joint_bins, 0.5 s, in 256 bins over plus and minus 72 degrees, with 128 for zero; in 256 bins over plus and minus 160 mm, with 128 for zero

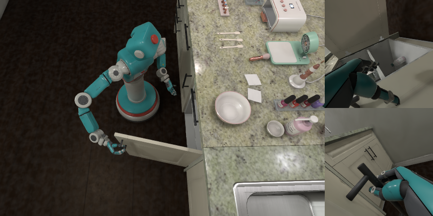R joints 75 88 -85 80 -141 -36 -40, 439 -348 636, 55 84 -6, 83 -55 -12, 4, tips 10 23 83, 14 36 82, 3 37 83, -8 37 80, -19 38 72. L joints -26 35 -20 130 -54 -39 11, 269 180 448, 57 58 -59, -71 71 1, 63, tips 10 8 81, 14 -69 82, 3 -70 83, -8 -70 80, -19 -69 68. Torso joints 10. Camera 709 -335 1647, -30 27 -92, 63 78 3

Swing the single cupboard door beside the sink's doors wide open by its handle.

142 102 122 78 107 116 156 1 128 129 128 128 130 128 128 130 128 128 129 128 128 129 128 128 128 128 128 128 128 128 255 128 128 128 128 128 128 128 128 128 128 128 128 128 128 128 129
